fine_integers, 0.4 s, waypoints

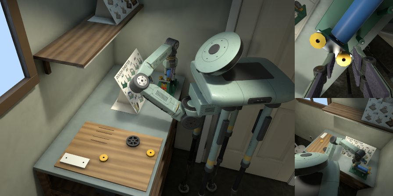R 285 -362 172, 0 0 -100, -97 -24 0, 32. Base. Camera 653 1026 1082, -13 -78 -61, -99 14 3
28510,-36173,17160,24676,-19413,-30,3220,0,0,0

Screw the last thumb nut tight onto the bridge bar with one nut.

28502,-36168,17073,30670,-6712,-8,3224,8,-17,-2
